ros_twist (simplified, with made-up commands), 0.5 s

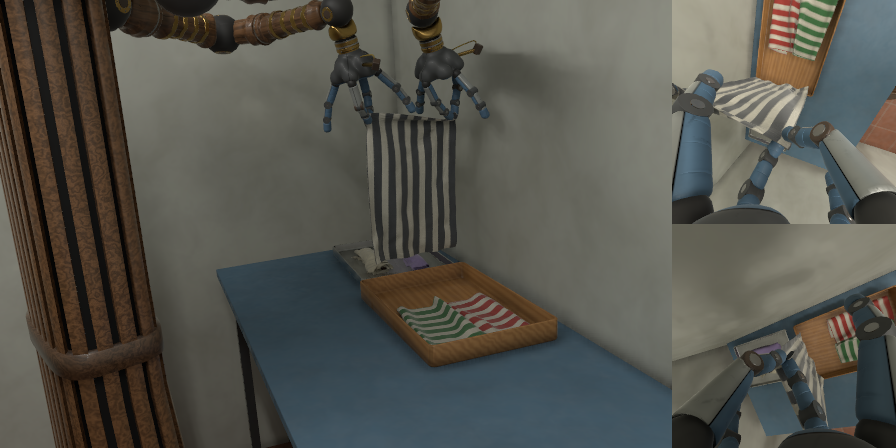R 899 -25 506, 33 2 -94, -94 -5 -34, 0, tips 0 -9 180, 115 0 177, 0 9 181, -121 0 176. L 674 51 516, 25 -2 -97, -74 -65 -18, 0, tips 0 9 176, 116 0 177, 0 -9 176, -116 0 177. Base. Camera -415 -1397 725, 53 80 -26, 82 -57 -8

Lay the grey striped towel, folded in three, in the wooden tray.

right_twist: {linear: {x: 0.000, y: 0.001, z: -0.095}, angular: {x: 0.00, y: 0.00, z: 0.00}}
right_gripper: {position: 0.000}
right_thumb: {thumb_x: 0.000, thumb_y: 0.000, thumb_z: 0.000}
right_index: {index_x: 0.000, index_y: 0.000, index_z: 0.000}
right_middle: {middle_x: 0.000, middle_y: 0.000, middle_z: 0.000}
right_ring: {ring_x: 0.000, ring_y: 0.000, ring_z: 0.000}
left_twist: {linear: {x: 0.001, y: -0.001, z: -0.095}, angular: {x: 0.00, y: 0.00, z: 0.00}}
left_gripper: {position: 0.000}
left_thumb: {thumb_x: 0.000, thumb_y: 0.000, thumb_z: 0.000}
left_index: {index_x: 0.000, index_y: 0.000, index_z: 0.000}
left_middle: {middle_x: 0.000, middle_y: 0.000, middle_z: 0.000}
left_ring: {ring_x: 0.000, ring_y: 0.000, ring_z: 0.000}
cmd_vel: {linear: {x: 0.000, y: 0.000}, angular: {z: 0.000}}
